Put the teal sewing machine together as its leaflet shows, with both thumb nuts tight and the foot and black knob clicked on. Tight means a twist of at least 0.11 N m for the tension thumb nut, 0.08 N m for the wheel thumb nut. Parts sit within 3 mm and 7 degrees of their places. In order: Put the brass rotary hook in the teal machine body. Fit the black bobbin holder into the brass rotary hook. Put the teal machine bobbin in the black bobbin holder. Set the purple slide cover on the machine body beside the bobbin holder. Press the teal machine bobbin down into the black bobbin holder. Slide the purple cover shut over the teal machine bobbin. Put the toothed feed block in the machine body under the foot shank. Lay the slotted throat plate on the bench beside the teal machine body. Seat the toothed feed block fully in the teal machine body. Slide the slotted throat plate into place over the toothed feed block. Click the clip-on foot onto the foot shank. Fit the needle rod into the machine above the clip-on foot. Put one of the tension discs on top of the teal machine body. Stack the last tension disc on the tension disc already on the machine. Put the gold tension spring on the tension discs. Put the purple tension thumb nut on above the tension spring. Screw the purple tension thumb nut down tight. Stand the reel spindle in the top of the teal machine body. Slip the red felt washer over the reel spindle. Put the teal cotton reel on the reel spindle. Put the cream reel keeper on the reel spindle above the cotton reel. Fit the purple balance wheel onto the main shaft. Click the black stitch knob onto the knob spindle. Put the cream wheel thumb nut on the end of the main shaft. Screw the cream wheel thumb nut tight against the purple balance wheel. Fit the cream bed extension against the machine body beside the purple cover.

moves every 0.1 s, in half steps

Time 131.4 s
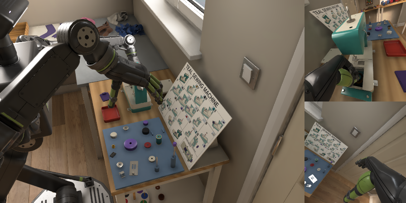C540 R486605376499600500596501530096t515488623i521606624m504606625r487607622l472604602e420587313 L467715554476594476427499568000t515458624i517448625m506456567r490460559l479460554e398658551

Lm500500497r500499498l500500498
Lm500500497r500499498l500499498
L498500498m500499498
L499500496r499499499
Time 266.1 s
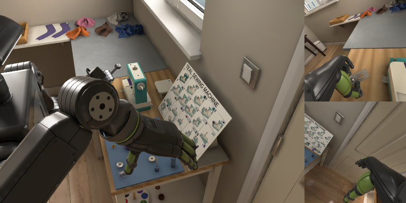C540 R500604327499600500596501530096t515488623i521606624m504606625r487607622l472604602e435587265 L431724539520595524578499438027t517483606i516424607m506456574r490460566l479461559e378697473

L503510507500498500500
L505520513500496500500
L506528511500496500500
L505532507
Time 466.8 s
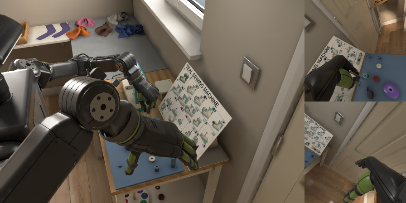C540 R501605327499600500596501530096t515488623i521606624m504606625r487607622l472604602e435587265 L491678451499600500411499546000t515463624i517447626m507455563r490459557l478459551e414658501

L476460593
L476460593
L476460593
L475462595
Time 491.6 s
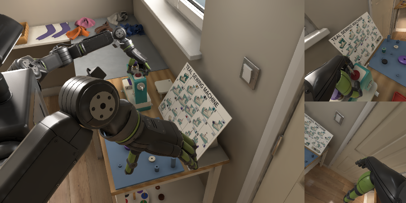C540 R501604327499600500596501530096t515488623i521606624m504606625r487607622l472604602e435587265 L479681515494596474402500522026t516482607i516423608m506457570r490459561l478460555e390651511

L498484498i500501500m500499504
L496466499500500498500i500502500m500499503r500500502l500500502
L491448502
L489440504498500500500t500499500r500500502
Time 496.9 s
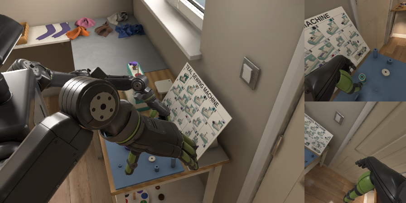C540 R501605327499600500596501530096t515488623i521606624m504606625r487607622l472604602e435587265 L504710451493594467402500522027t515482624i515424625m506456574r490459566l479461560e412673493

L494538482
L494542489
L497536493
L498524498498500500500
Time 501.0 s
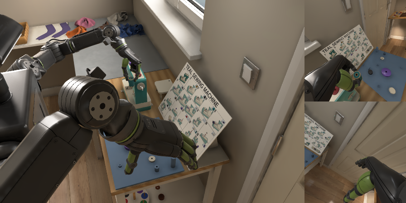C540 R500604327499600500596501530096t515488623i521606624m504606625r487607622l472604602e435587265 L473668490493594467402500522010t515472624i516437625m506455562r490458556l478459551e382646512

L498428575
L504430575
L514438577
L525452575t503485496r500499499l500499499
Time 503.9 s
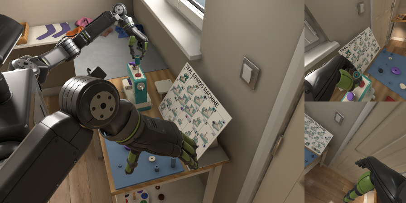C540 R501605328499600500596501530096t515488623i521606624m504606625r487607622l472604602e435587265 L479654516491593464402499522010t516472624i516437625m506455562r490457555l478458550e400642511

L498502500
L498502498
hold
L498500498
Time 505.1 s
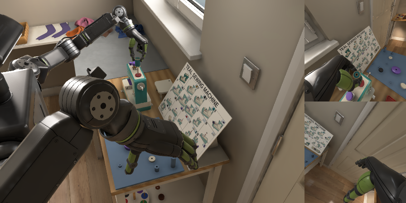C540 R501605328499600500596501530096t515488623i521606624m504606625r487607622l472604602e435587265 L479657516491593464402499522010t516472624i516437625m506455562r490457555l478458550e399643511

L498508500
L498508498
L498508498
L496508499
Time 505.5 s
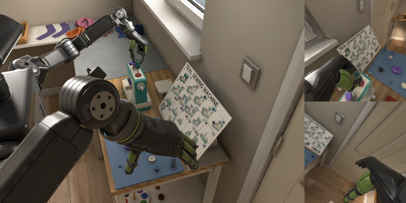C540 R501604328499600500596501530096t515488623i521606624m504606625r487607622l472604602e435587265 L480659515491593464402499522010t516472624i516437625m506455562r490457555l478458550e399644511

L496508499
L498508500
L498508500
L498508498
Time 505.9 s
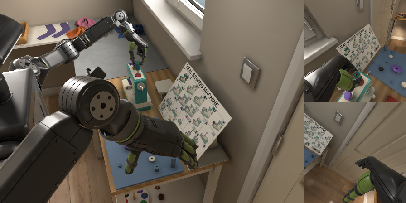C540 R501604328499600500596501530096t515488623i521606624m504606625r487607622l472604602e435587265 L479662516491593464402499522010t516472624i516437625m506455562r490457555l478458550e398645511

L498508498t500486496
L498508500
L496508499
L496508499
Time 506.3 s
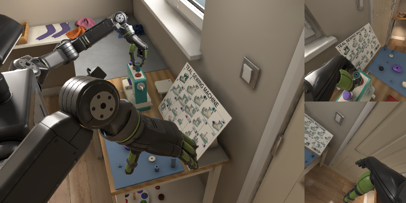C540 R501605328499600500596501530096t515488623i521606624m504606625r487607622l472604602e435587265 L479664516491593464402499522010t515471624i516437625m506455562r490457555l478458550e397646511

L498508500
L498508498e494500501
L498508498e492500500
L498508500e494500501
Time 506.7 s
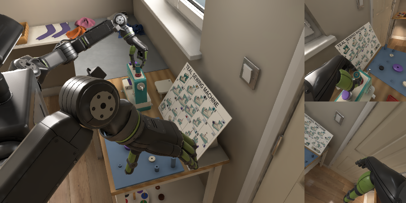C540 R501604328499600500596501530096t515488623i521606624m504606625r487607622l472604602e435587265 L479666516491593464402499522010t515471624i516437625m506455562r490457555l478458550e396646511

L498510500
L498508500
L498508498
L498508498
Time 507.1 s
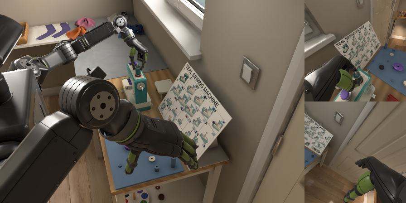C540 R501604328499600500596501530096t515488623i521606624m504606625r487607622l472604602e435587265 L479669516491593464402499522010t515471624i516437625m506455562r490457555l478458550e396647511

L498508500
L496506499
L497504497
hold
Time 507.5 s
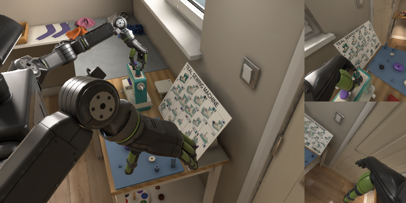C540 R501604327499600500596501530096t515488623i521606624m504606625r487607622l472604602e435587265 L479670516492593464402499522010t515471624i516436625m506455562r490457555l478458550e395647511

L498498500500500500500
hold
Lt503486496
hold
hold
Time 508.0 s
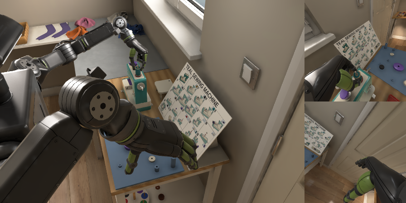C540 R501605327499600500596501530096t515488623i521606624m504606625r487607622l472604602e435587265 L479670516492593464402499522010t516471624i516436625m506455562r490457555l478458550e395647511

hold
hold
L498498498t501491498i501509498
Lt500498500i500502500
Lt500502500i500498500
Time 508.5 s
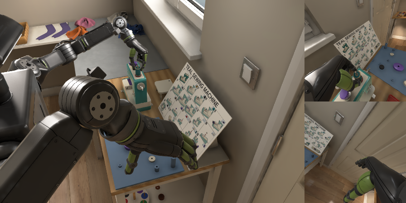C540 R501604328499600500596501530096t515488623i521606624m504606625r487607622l472604602e435587265 L479670516491593464402499522012t516472624i515436626m506455562r490457555l478458550e395647511

Lt500504500i500497500
Lt500506500i500493500m500500501r500500501l500500501
Lt500506500i500492500m500501506r500501504l500502504
Lt500504500i500495500m500501509r500503505l501503504
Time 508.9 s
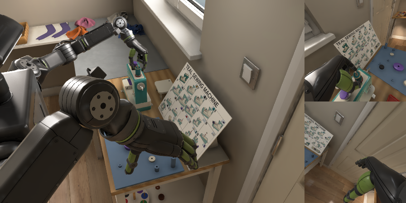C540 R501605328499600500596501530096t515488623i521606624m504606625r487607622l472604602e435587265 L479670516491593464402499522020t516477624i515429626m506455564r490458557l478458552e395647511

Lm500501508r500502506l500501503
L498492500m500500506r500501503l501502503
L498474500r500500502l501502503
L498462489m500500502r500500502l501502503
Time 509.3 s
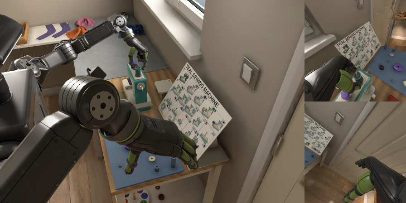C540 R501604328499600500596501530096t515488623i521606624m504606625r487607622l472604602e435587265 L479667516491593464402499522022t516479624i515427626m506456573r490460562l479462557e396647511

L498462461504500499500l500500502
L498476432509500498500t500505500i500495500m500500501r500500502
L504504413511500496500r500500502l500499501
L512526406511500496500r500500502l500499501
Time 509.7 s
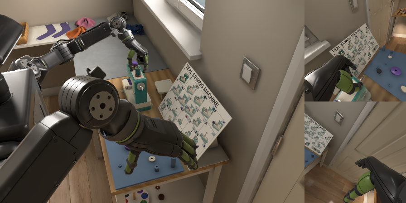C540 R501604327499600500596501530096t515488623i521606624m504606625r487607622l472604602e435587265 L480664503493595470402500522027t515482624i515424626m506456574r490460564l478461558e392647512

L514538405509500498500
L516540405509500498500r500500501
L515542409509500498500l501500501
L515544409509500498500
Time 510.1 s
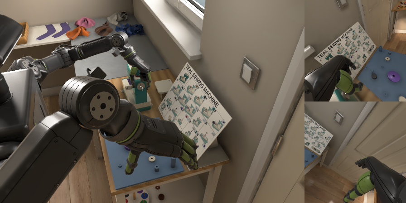C540 R501605327499600500596501530096t515488623i521606624m504606625r487607622l472604602e435587265 L484674481494597477402499522029t515484624i515422626m506456574r490460566l479461559e392652510

L515546411507500497500
L517546412507500497500
L517546414509500498500
L515546413509500498500
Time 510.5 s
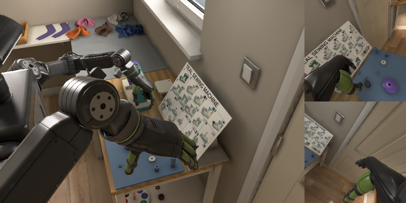C540 R501605327499600500596501530096t515488623i521606624m504606625r487607622l472604602e435587265 L488685462496599483402500522029t515484624i515422626m506456574r490460566l479461560e399659506

L515548413509500498500
L515550413509500498500
L515552413509500498500
L514554415509500498500
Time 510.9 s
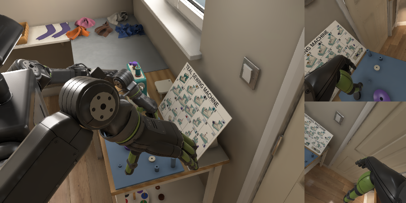C540 R501605327499600500596501530096t515488623i521606624m504606625r487607622l472604602e435587265 L491696443497599490402499522029t515484624i515422626m506456574r490460566l479461560e408668498

L515556419509500496500
L514558423509500496500
L511562431509500498500
L508562442509500498500
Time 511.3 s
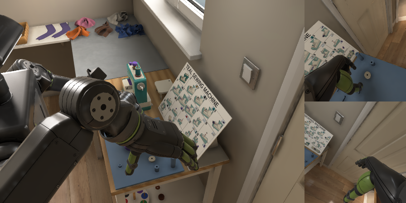C540 R501605327499600500596501530096t515488623i521606624m504606625r487607622l472604602e435587265 L495710427499600496402499522029t515484624i515422626m506456574r490460566l479461560e416677486

L504556462
L499540484502502498500e501512486
L498520498
hold
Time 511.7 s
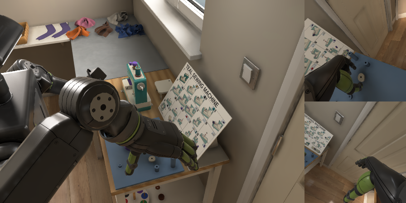C540 R501605327499600500596501530096t515488623i521606624m504606625r487607622l472604602e435587265 L495717423499600498403500522030t516484624i515422626m506456574r490460566l479461560e417681482

hold
hold
hold
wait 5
L497498503
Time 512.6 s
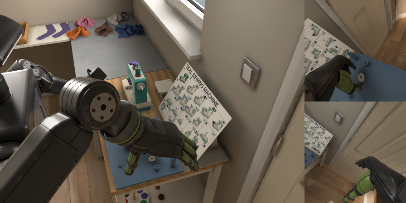C540 R501605327499600500596501530096t515488623i521606624m504606625r487607622l472604602e435587265 L495717423499600498403500522030t516484624i515422626m506456574r490460566l479461560e417681482

hold
hold
L498518502
L498536502
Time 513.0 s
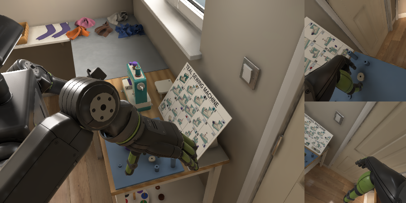C540 R501605327499600500596501530096t515488623i521606624m504606625r487607622l472604602e435587265 L495720423499600498403500522030t516484624i515422626m506456574r490460566l479461560e416681482

L498536502
L498526502
L498516502
L498504502
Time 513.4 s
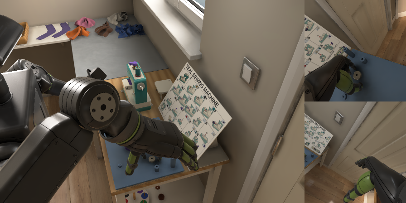C540 R501605327499600500596501530096t515488623i521606624m504606625r487607622l472604602e435587265 L495726423499600498403500522030t516484624i515422626m506456574r490460566l479461560e415683481

hold
Lt500495500i500505500
hold
Li500505500
Lt499496500i499506500
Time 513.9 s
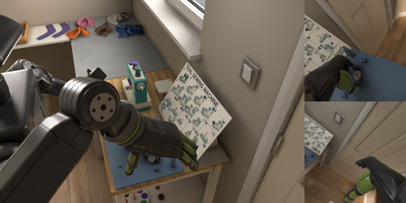C540 R501605327499600500596501530096t515488623i521606624m504606625r487607622l472604602e435587265 L495726423499600498403500522024t516480624i515427626m506456574r490460566l479461560e414683481

Lt499496500i499506500
Li500506500
Lt500496500i500507500
Lt500496500i500507500
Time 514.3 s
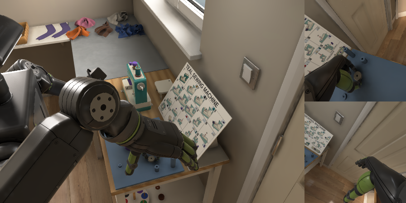C540 R501605327499600500596501530096t515488623i521606624m504606625r487607622l472604602e435587265 L495725423499600498403500522016t515476624i515434626m506456574r490460566l479461560e414683481

Lt500495500i500507500
Lt500495499i501506498l500500499
Lt501490497i502511496m500500497r500500497l500500498
Lt502485496i503515495l500500497
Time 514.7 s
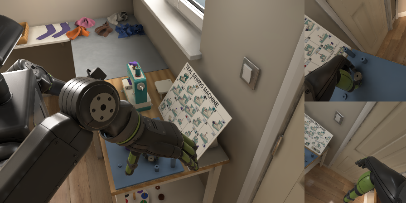C540 R501605327499600500596501530096t515488623i521606624m504606625r487607622l472604602e435587265 L495725423499600498403500522014t515476625i515436626m507456574r490460566l479461559e414683481

Li502514496m500500497r500500497
Lt501484496m500500497r500500497l501499497
Li502514495m500500497r500500497
Lm500500497r500500497l501499498
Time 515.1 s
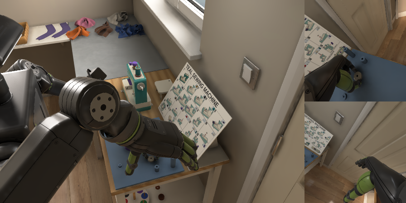C540 R501605327499600500596501530096t515488623i521606624m504606625r487607622l472604602e435587265 L495726423499600498403500522013t515475624i515437626m507456569r490460561l479460555e414683481

Lm500500497r500500497l500500498
L498494502
L497480503m500500497r500499497l500500498
L496462509
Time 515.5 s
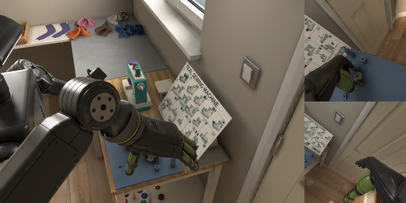C540 R501605327499600500596501530096t515488623i521606624m504606625r487607622l472604602e435587265 L495724424499600498403500522013t515475624i516437625m507456566r490460559l479460553e415683481

L491446531m500500497l500499498
L486436556
L482438574m500499498r499499499
L480444584
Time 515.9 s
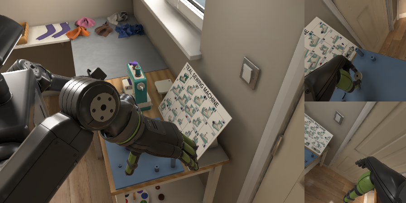C540 R501605327499600500596501530096t515488623i521606624m504606625r487607622l472604602e435587265 L493713432500600498402500522013t515475624i516437625m507456564r490459557l479459552e412677490

L480446586
L480444586500500500500t502485497r500498499l500499499e462446555
L480444586
L480444586
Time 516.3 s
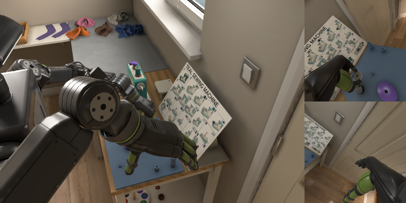C540 R501605327499600500596501530096t515488623i521606624m504606625r487607622l472604602e435587265 L489700453500600499402500522014t515475624i516437625m507455563r490457556l478458551e403666502

L480442584
L480440582
L480440582
L481438580
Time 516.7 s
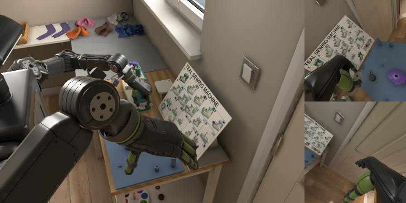C540 R501605327499600500596501530096t515488623i521606624m504606625r487607622l472604602e435587265 L485688471500600499402500522014t515475625i516437625m507455563r490457556l478458550e394655509

L483436580
L483436578
L483436578502500500500
L483434578
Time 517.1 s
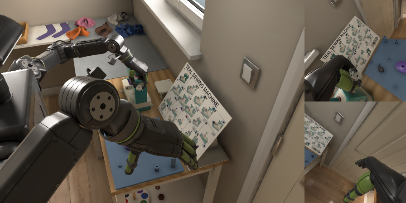C540 R501605327499600500596501530096t515488623i521606624m504606625r487607622l472604602e435587265 L481674489500600499402500522014t515475625i516437625m507455563r490457556l478458550e388646512

L484432576
L486434577
L487438577
L490446576t502484496i502514496
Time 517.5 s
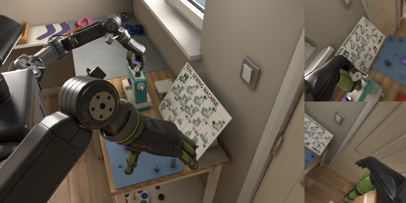C540 R501604327499600500596501530096t515488623i521606624m504606625r487607622l472604602e435587265 L479660506500600499402500522014t515475625i516437625m507455563r490457556l478458550e387641514

L498476557
L505504536
L505510515
hold
